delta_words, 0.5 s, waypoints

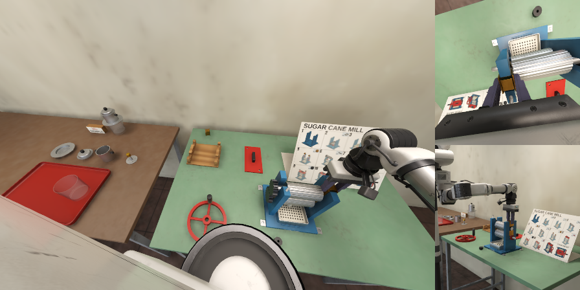R 386 463 229, 0 100 0, -99 0 13, 29. Base. Camera 670, 0 73 68, 100 0 0

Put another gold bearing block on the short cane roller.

R left 1 down 5 tipaway 0 open 13 B500500500
